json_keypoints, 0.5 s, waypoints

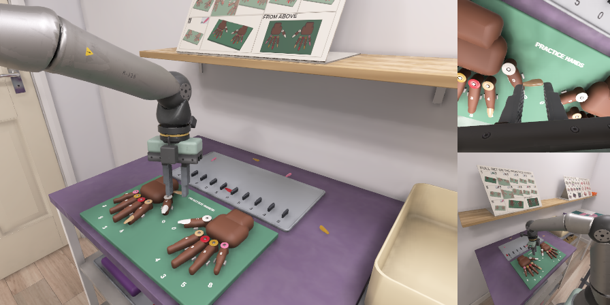R 458 55 68, -14 -7 -99, 50 -86 0, 27. Base. Camera 125 -398 414, 68 60 -42, 65 -76 -2
{"arm": {"points": [474.2, 63.8, 186.2, 446.1, 75.0, 67.8, 469.7, 34.6, 67.6]}, "base": [0.0, 0.0, 0.000]}

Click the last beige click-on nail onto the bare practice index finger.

{"arm": {"points": [396.3, 6.3, 165.9, 370.3, 22.2, 47.6, 382.5, -20.9, 47.7]}}
